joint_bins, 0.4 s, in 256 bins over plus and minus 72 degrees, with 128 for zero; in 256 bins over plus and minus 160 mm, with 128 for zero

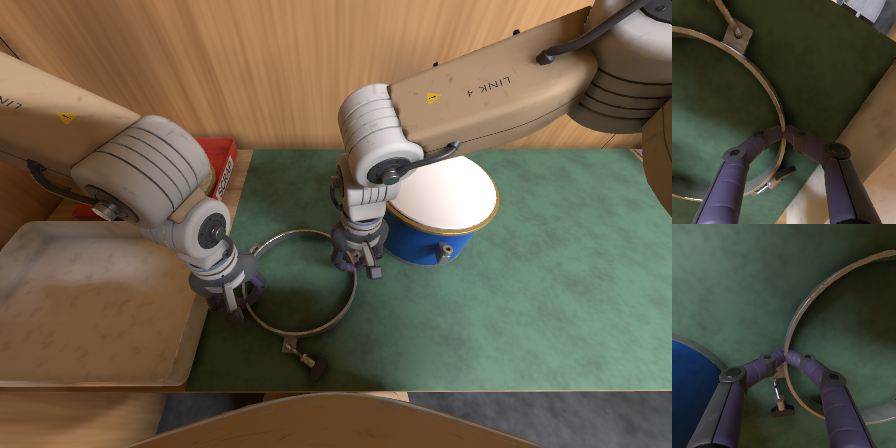R joints 110 -7 -115 96 -61 14 92, 343 -36 22, 0 0 -100, -18 98 0, 0, tips 0 -5 145, 0 7 146. L joints 110 17 -114 131 -65 1 139, 274 162 21, 0 0 -100, -47 88 0, 0, tips 0 6 144, 0 -6 145. Torso joints 424. Base. Head 0 53. Camera 103 1 484, 59 0 -80, 0 -100 0

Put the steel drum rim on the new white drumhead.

127 130 132 134 125 124 145 0 128 128 128 128 128 128 128 130 127 122 128 130 107 1 128 128 128 128 128 128 128 128 128 128 128 128
